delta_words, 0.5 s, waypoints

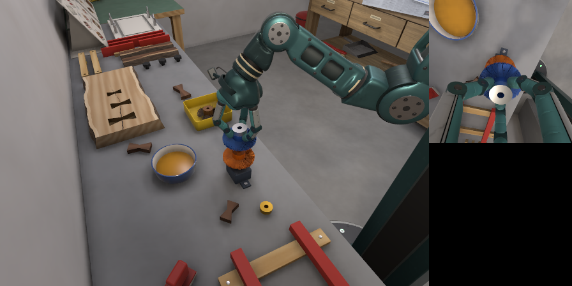R 41 430 496, 0 100 0, 98 0 18, 26, tips 0 -21 152, 19 11 152, -19 11 152. Base. Camera 1430, -3 68 73, 100 4 0

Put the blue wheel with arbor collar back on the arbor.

R right 1 down 8 close 15t500516493i480488489m520489489
